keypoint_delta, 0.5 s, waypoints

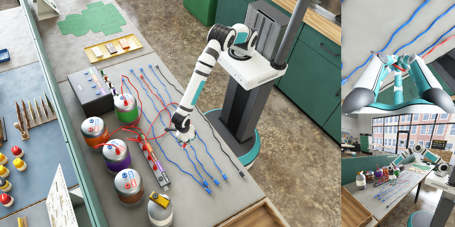R 91 1218 804, 19 97 17, 88 -24 40, 3, tips 0 -11 145, 7 -2 144, 6 9 146, -3 5 144, -10 -4 146. Base. Camera 1285, 0 78 63, 100 0 0

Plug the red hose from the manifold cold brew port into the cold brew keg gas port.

R500485501504498502496501498t500510494i488504492m490485489r507490492l516506489 B500500500
